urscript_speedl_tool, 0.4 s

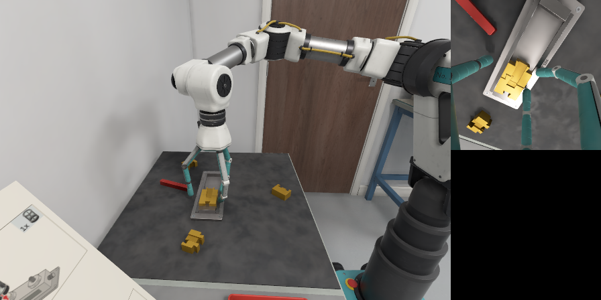R -32 382 486, 0 100 -1, 100 0 -7, 66, tips 0 -68 200, 21 14 200, -21 14 200. Base. Camera 408, -1 46 89, 100 2 0

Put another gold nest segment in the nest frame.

speedl(in_tool([0.000, 0.000, 0.000, 0.00, 0.00, 0.00]), a=5)
rq_move(156)
set_thumb([0.000, 0.007, -0.001])
set_index([-0.007, -0.007, 0.000])
set_middle([0.005, -0.007, -0.002])
set_base([0.000, 0.000, 0.000])
